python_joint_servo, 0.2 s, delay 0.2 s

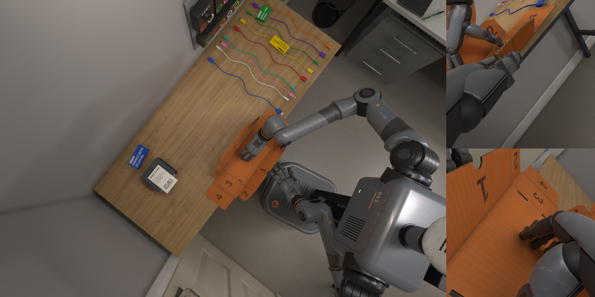R joints 26 47 -53 105 65 -47 -35, 497 -82 835, 11 1 -99, 19 98 3, 96, tips 16 -16 120, 29 108 123, 6 109 123, -18 110 120. L joints -31 20 -55 123 -28 -47 23, 288 -7 831, 10 -6 -99, -84 52 -11, 28, tips 58 -103 74, 33 -142 96, 6 -152 102, -22 -141 101. Torso joints 738. Base. Camera 583 71 2068, 3 -7 -100, -89 -46 0
right.servo_j([0.461, 0.827, -0.925, 1.840, 1.138, -0.812, -0.608])
right.gripper.move(0.096)
right.move_thumb(0.016, -0.016, 0.120)
right.move_index(0.029, 0.108, 0.123)
right.move_middle(0.006, 0.109, 0.123)
right.move_ring(-0.018, 0.110, 0.120)
left.servo_j([-0.540, 0.355, -0.967, 2.145, -0.483, -0.820, 0.393])
left.gripper.move(0.028)
left.move_thumb(0.058, -0.103, 0.074)
left.move_index(0.033, -0.142, 0.096)
left.move_middle(0.006, -0.152, 0.102)
left.move_ring(-0.022, -0.141, 0.101)
torso.move(0.738)
base.move(0.000, 0.000, 0.000)

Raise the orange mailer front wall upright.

right.servo_j([0.469, 0.813, -0.939, 1.816, 1.133, -0.824, -0.605])
right.move_thumb(0.018, -0.014, 0.120)
right.move_index(0.029, 0.107, 0.122)
right.move_middle(0.006, 0.111, 0.124)
right.move_ring(-0.018, 0.109, 0.120)
left.servo_j([-0.367, 0.219, -0.946, 2.113, -0.356, -1.087, 0.332])
left.move_index(0.034, -0.143, 0.097)
left.move_middle(0.006, -0.154, 0.101)
left.move_ring(-0.023, -0.148, 0.093)
